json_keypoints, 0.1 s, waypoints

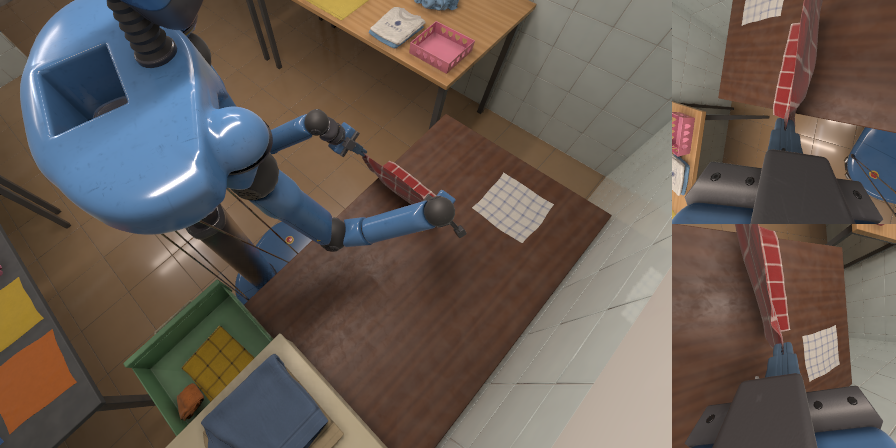R 536 -358 256, 42 36 -84, 83 23 51, 2. L 450 -43 240, 56 -24 -79, -82 -23 -51, 2. Base. Camera 80 -686 1232, 14 41 -90, 87 -49 -8
{"right": {"points": [486.0, -401.1, 356.1, 526.9, -360.4, 250.4, 544.9, -355.4, 261.4]}, "left": {"points": [383.0, -14.3, 335.3, 441.4, -45.3, 234.6, 459.3, -40.2, 245.8]}, "base": [0.0, 0.0, 0.000]}

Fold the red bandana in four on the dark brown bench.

{"right": {"points": [458.4, -408.5, 329.6, 502.5, -366.9, 225.6, 519.0, -362.3, 236.3]}, "left": {"points": [356.7, -22.9, 308.8, 417.7, -51.4, 209.0, 434.3, -46.7, 219.9]}, "base": [-0.1, -0.3, 0.001]}
